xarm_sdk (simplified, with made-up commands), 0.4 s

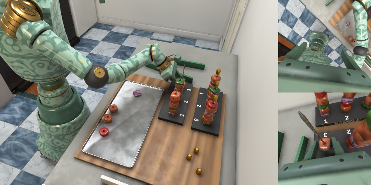R 672 -275 880, 65 -28 -71, -41 -91 -1, 44. L 342 -67 1237, 0 0 -100, 0 -100 0, 110. Base. Camera 340 -984 1539, 12 71 -69, 98 -17 0
right.set_servo_cartesian([672.2, -274.9, 880.1, -179.2, -44.7, -24.7])
right.set_gripper_position(340)
left.set_servo_cartesian([342.1, -66.9, 1237.2, 180.0, 0.2, 0.0])
left.set_gripper_position(850)
base.move(0.0, 0.0, 0.0)

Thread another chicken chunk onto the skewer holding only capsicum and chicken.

right.set_servo_cartesian([666.8, -272.9, 880.2, -179.2, -44.5, -24.7])
right.set_gripper_position(339)
left.set_servo_cartesian([342.2, -66.9, 1237.2, 180.0, 0.2, 0.0])
base.move(0.1, 0.1, 0.0)
